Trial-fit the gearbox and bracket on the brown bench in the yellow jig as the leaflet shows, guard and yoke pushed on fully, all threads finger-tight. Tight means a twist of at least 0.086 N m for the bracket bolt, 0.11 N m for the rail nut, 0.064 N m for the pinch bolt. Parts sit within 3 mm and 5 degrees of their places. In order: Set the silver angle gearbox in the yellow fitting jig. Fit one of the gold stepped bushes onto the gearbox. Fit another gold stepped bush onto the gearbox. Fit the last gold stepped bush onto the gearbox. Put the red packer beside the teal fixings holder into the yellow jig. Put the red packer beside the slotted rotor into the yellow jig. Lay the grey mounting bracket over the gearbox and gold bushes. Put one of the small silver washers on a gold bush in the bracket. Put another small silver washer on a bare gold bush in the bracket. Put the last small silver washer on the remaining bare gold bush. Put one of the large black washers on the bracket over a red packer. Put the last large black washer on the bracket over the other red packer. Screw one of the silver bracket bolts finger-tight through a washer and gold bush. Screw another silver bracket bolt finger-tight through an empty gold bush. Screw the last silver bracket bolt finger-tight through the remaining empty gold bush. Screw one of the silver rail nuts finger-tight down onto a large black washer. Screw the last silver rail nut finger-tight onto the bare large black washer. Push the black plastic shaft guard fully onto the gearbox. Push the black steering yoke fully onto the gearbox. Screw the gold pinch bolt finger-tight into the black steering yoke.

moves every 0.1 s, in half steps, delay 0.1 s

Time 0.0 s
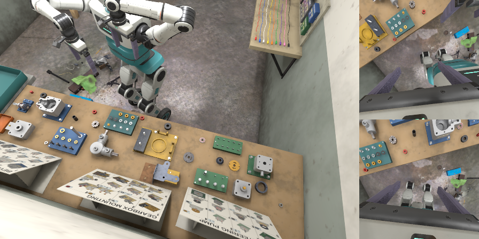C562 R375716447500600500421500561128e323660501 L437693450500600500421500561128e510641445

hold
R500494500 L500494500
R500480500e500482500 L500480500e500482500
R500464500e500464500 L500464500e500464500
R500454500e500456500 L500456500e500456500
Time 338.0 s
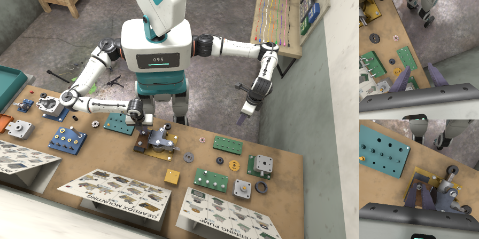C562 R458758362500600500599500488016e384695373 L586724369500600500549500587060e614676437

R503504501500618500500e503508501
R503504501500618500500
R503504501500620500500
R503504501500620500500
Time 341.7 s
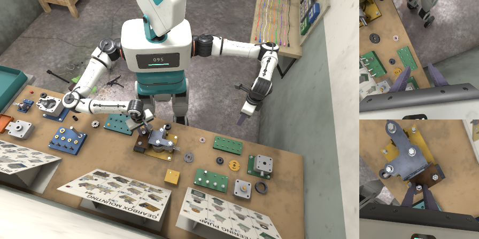C562 R458758362500600500424500435026e385700374 L586724369500600500549500587060e614676437

R500500500500384500500e498482497
R500500500500384500500
R500498500500384500500
R500500500500384500500
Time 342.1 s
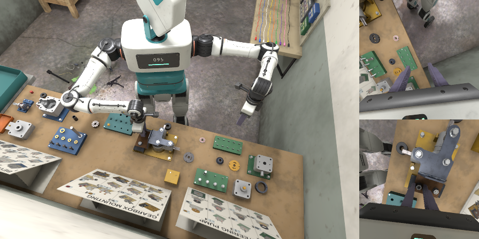C562 R458758362500600500501500400026e384697373 L586724369500600500549500587060e614676437

R500500500500384500500
R500500500500386500500
R500500500500386500500
R500500500502384499500
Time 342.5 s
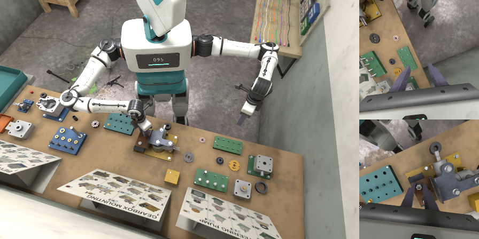C562 R458758362500600500577500437026e384695373 L586724369500600500549500587060e614676437

R500500500502384499500e499486498
R500500500500384500500
R500500500500384500500
R500500500500384500500
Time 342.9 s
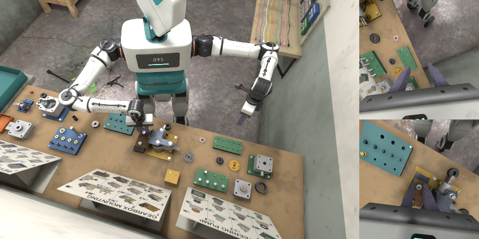C562 R458758362499600501598500518026e384693372 L586724369500600500549500587060e614676437

R500500500501392497500
R500500500501432497500
R500500500500476500500
hold
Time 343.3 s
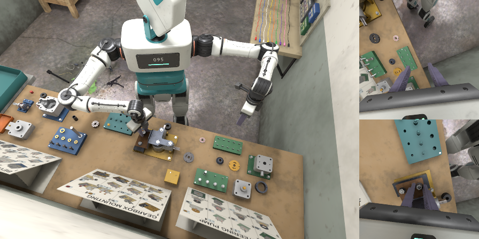C562 R458758362500600501561499579026e384692372 L586724369500600500549500587060e614676437

hold
R500500500500500500474
hold
hold
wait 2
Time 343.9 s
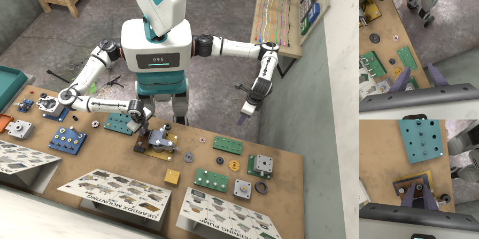C562 R458758362500600500560500580026e384692372 L586724369500600500549500587060e614676437

hold
R500500500500508500500
R500500500500550500500e500498500
R500500500500594500500
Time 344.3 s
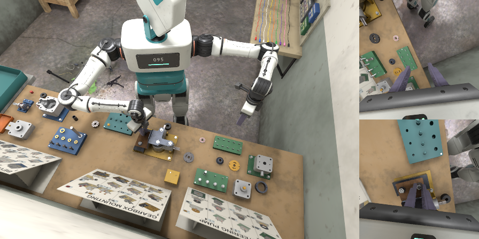C562 R458758362500600500562500579016e384692372 L586724369500600500549500587060e614676437

R500500500500614500500
R500500500500618500500
R500500500500618500500
R500500500498618501500e500504500
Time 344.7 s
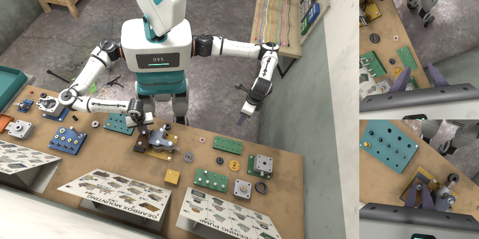C562 R458758362500600501599500512016e384693373 L586724369500600500550500587060e614676437

R500500500499618503500
R503500501501618502500
R503500501500618500500
R503500501500616500500
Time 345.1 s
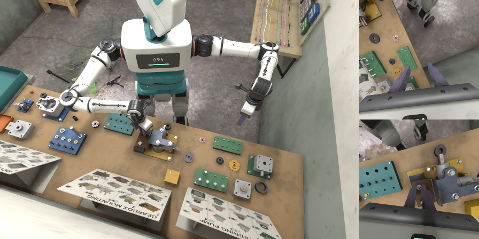C562 R458758362499600500572501430016e384695373 L586724369500600500549500587060e614676437

R502500499500616500500e503506501
R502500499500618500500
R502500499500618500500
R503500498498618501500
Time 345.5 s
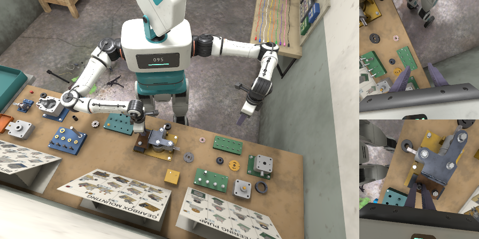C562 R458758363500600501492501400016e384697373 L586724369500600500549500587060e614676437

R503500498498618501500
R503500498500618500500e503508501
R503500498500618500500
R502500496498618501500
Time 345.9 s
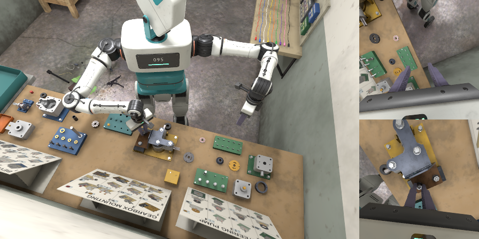C562 R458758363500600501418500443016e385700374 L586724369500600500549500587060e614676436

R502500496498618501500
R501500497498618501500
R501500497498618501500
R501500497498618501500e504510502
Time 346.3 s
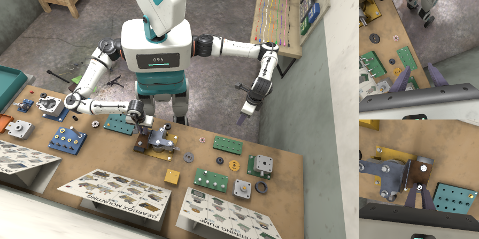C562 R458758363500600501404499528016e385703374 L586724369500600500549500587060e614676436

R501500497498618501500
R501500497498610501500
R501500497498570501500
hold
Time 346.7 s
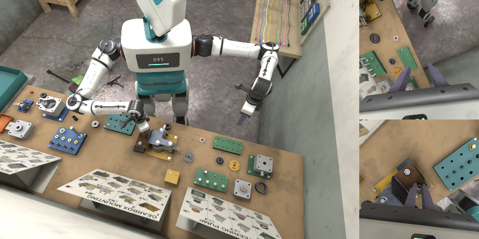C562 R458758363500600501459499591016e386706375 L586724369500600500549500587060e614676437

R499500498500504500500
hold
R499500498500500500510
hold
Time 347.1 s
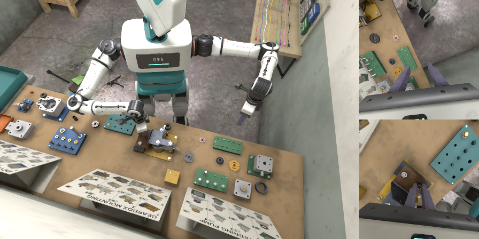C562 R458758363500600501470499595016e386707375 L586724369500600500549500587060e614676437

hold
hold
R500500500500490500500
R501500502500450500500
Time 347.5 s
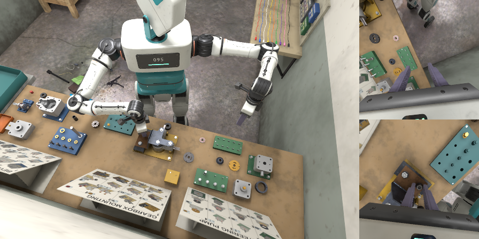C562 R458758362500600501470499595026e386707375 L586724369500600500549500587060e614676437

R501500502500408500500
R500500500500388500500e497482495
R500500500500384500500
R500500500500384500500
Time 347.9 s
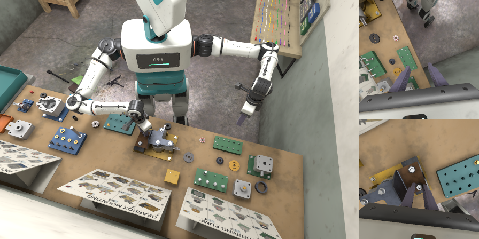C562 R458758362500600500423499563026e386705374 L586724369500600500549500587060e614676437

R500500500502384499500
R500500500502384499500e493482497
R500500500500384500500
R500500500500384500500
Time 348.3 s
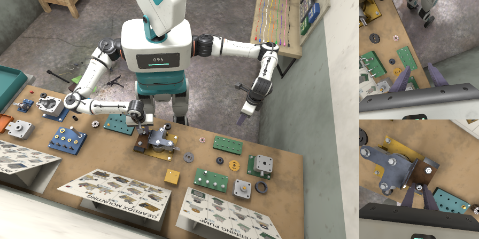C562 R458758362500600501402500481026e385701374 L586724369500600500549500587060e614676437

R500500500500384500500
R499500498502386499500
R500500500502384499500
R500500500500384500500e496484498
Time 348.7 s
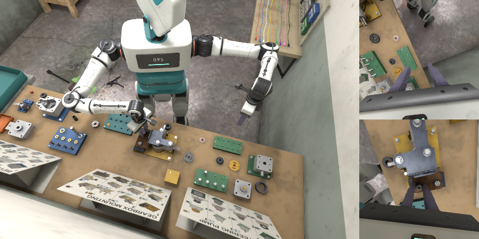C562 R458758362500600501451500413026e385699373 L586724369500600500549500587060e614676436

R500500500499384498500
R500500500499384498500
R500500500500384500500
R500500500500384500500
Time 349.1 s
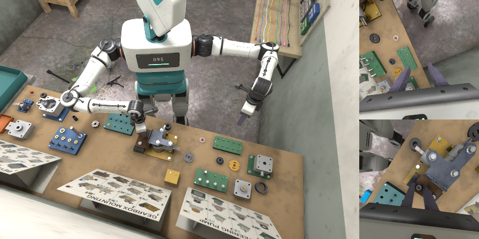C562 R458758362500600500535500406026e384696373 L586724369500600500549500587060e614676437

R500500500500384500500
R500500500500384500500
R500500500502384499500e501484497
R500500500502384499500
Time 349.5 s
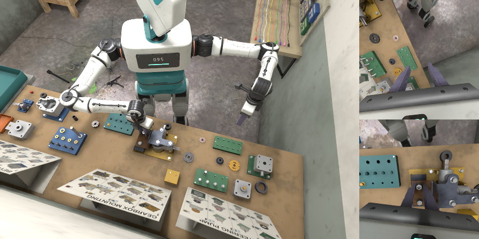C562 R458758362500600500594501467026e384695373 L586724369500600500549500587060e614676437

R500500500499384498500
R500500500499384498500
R500498500500394500500
R500500500500434500500
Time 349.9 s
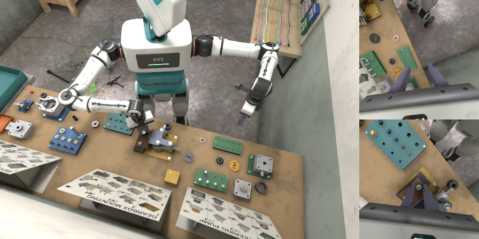C562 R458758362500600500586500551026e384692372 L586724369500600500549500587060e614676437

R500500500500476500500
hold
hold
R500500500500500500474
hold
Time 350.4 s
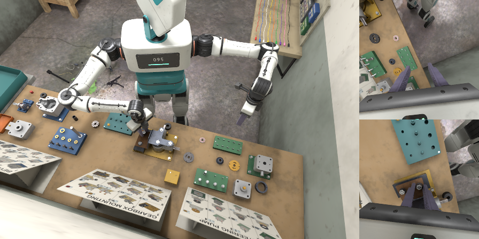C562 R458758362500600500567500574026e384692372 L586724369500600500549500587060e614676437

hold
hold
hold
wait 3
R500500500500508500500
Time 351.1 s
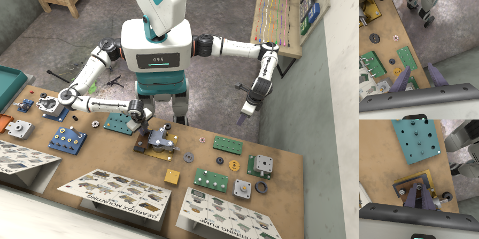C562 R458758362500600500567500574016e384692372 L586724369500600500549500587060e614676437

R500500500500548500500
R500500500500592500500e500502500
R500500500500612500500
R500500500500616500500
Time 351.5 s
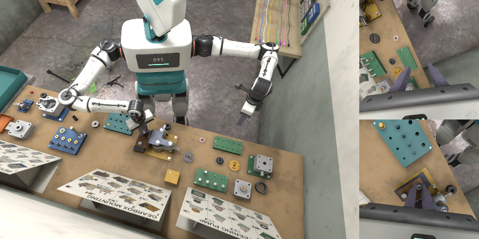C562 R458758362500600500589500546016e384692372 L586724369500600500549500587060e614676437

R500500500500616500500
R500500500500616500500
R502500499501616502500e500504500
R503500501501616502500
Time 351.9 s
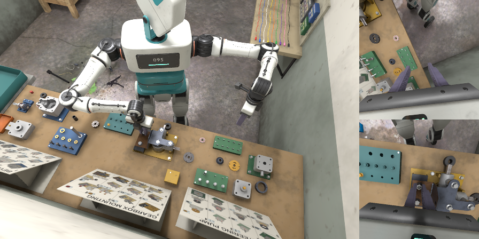C562 R458758362500600500593500462016e384695373 L586724369500600500549500587060e614676436

R503500501498616501500
R502500499498616501500
R502500499500616500500
R502500499500616500500
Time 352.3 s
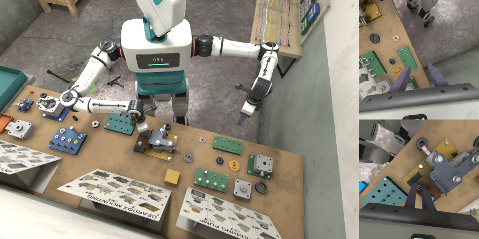C562 R458758363499600500530500405016e384696373 L586724369500600500550500587060e614676436

R502500499500616500500e503506501
R503500498500616500500
R503500498500616500500
R503500498498616501500
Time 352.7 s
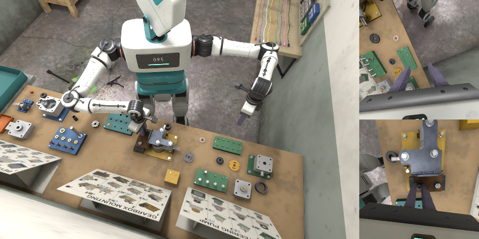C562 R458758363500600501447501416016e384699373 L586724369500600500549500587060e614676437

R503500498498616501500
R502500496500616500500
R501500497500616500500e499510503
R501500497498616501500
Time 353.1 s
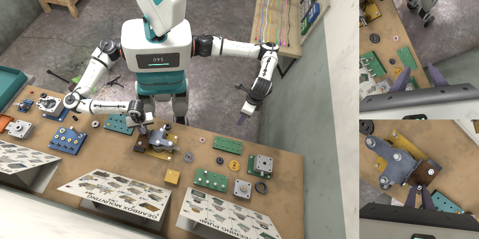C562 R458758363500600501401500487016e385702374 L586724369500600500549500587060e614676437

R501500497498616501500
R501500497498616501500
R501500497498616501500
R501500497498608501500e504510502
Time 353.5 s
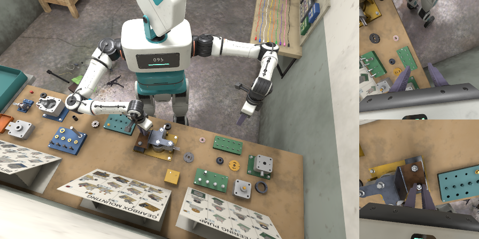C562 R458759363500600501426499567016e386705375 L586724369500600500549500587060e614676437

R501500497498568501500
hold
hold
R499500498500500500500
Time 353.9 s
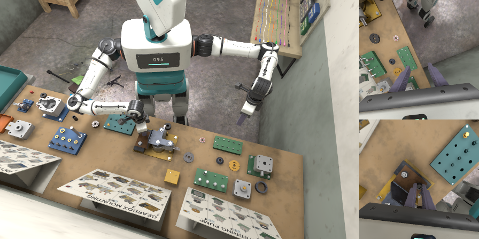C562 R458759363500600501469499595016e386707375 L586724369500600500550500587060e614676437

hold
R499500498500500500510
hold
hold
hold
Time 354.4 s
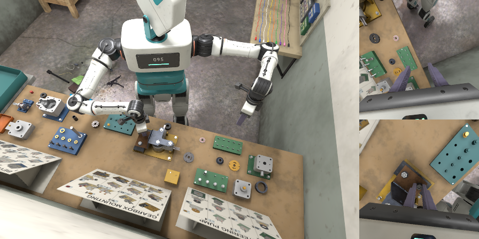C562 R458759362500600501470500595026e386707375 L586724369500600500549500587060e614676437

R500500500500490500500
R501500502500450500500
R501500502500408500500
R500500500500388500500
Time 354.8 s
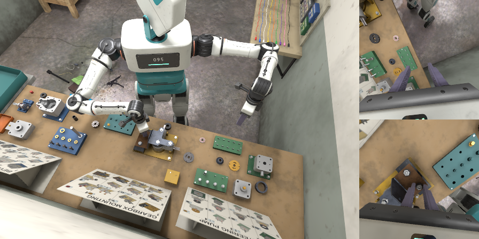C562 R458759362500600500447500585026e386706375 L586724369500600500549500587060e614676437

R500500500500384500500
R500500500500384500500e497480495
R500500500500384500500
R500500500502384499500
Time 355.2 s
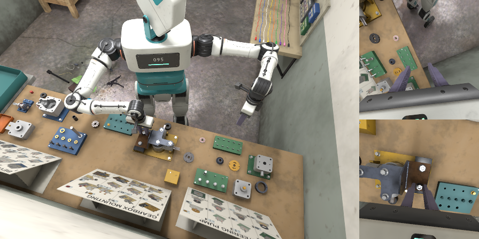C562 R458759362500600500401500514026e385703374 L586724369500600500549500587060e614676437

R500500500502384499500
R500500500500384500500
R500500500500384500500
R500500500500384500500e498482497
